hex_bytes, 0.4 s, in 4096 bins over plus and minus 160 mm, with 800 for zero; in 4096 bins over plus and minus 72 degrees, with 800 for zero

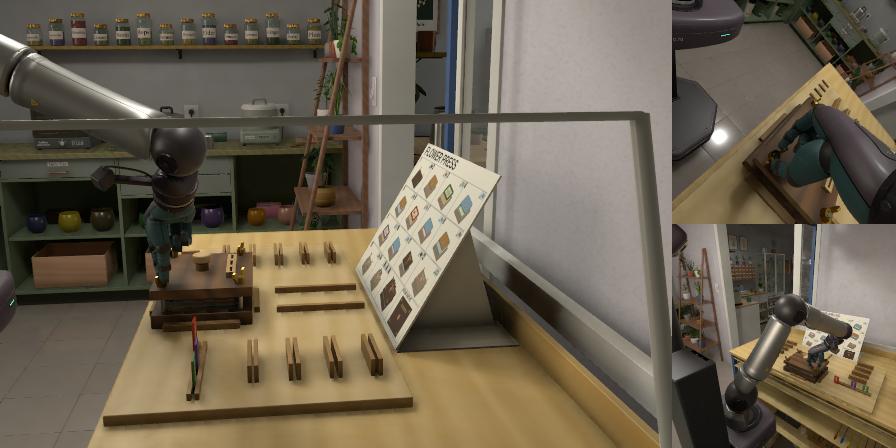R -277 323 1061, 0 100 0, -41 0 91, 6, tips 15 31 125, 15 62 125, 7 43 74, -10 40 66, -22 39 59. Base. Camera 427, 0 23 97, 100 1 0

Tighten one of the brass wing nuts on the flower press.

7F68047FC803807C54EB4800800800800800800800800800800800800800800800800800800
